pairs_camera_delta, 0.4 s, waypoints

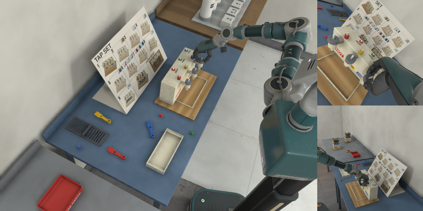R 235 -251 1530, -7 60 80, -98 -20 7, 23, tips 16 26 124, 22 63 125, 4 64 125, -9 41 58, -21 41 52. Base. Camera 2042, 7 -59 -80

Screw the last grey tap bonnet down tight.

position x=+1 y=+0 z=+2 rotation rx=-0.4 ry=+2.2 rz=+3.1 grip=-16 thumb thumb_x=+4 thumb_y=+38 thumb_z=-17 index index_x=-1 index_y=-21 index_z=-8 middle middle_x=+2 middle_y=-21 middle_z=-11 ring ring_x=-1 ring_y=+1 ring_z=-1 little little_x=+0 little_y=+1 little_z=-1 | base forward=+0 left=+0 turn_left=+0.0
